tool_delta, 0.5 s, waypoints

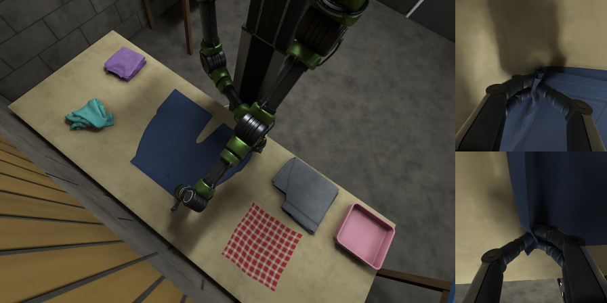R 228 1090 425, 1 100 0, -80 0 60, 0, tips 0 -4 144, 12 11 146, -12 11 146. L -109 1090 161, 0 100 0, -81 0 59, 0, tips 0 15 143, 12 -2 147, -12 -2 146. Base. Camera 1113, 8 93 35, 100 -8 0

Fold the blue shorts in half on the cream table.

R499549450500500500500t500522487i500481491m500481491 L499528445500500500499t500480491i500518490m500517490 B500500500
